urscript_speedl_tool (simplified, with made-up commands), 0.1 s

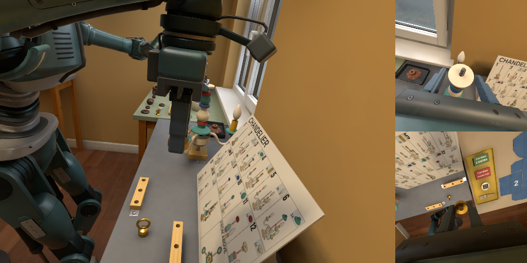R -10 139 270, -1 100 0, -6 0 -100, 29. L 51 177 792, 83 56 2, 2 1 -100, 69. Base. Camera 483, 5 42 91, 99 -12 0

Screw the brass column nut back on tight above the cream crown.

right: speedl(in_tool([0.000, 0.000, 0.000, 0.00, 0.00, 0.00]), a=5)
right: rq_move(255)
left: speedl(in_tool([-0.103, -0.002, -0.157, 0.00, 0.00, 0.00]), a=5)
left: rq_move(96)
set_base([0.000, 0.000, 0.00])
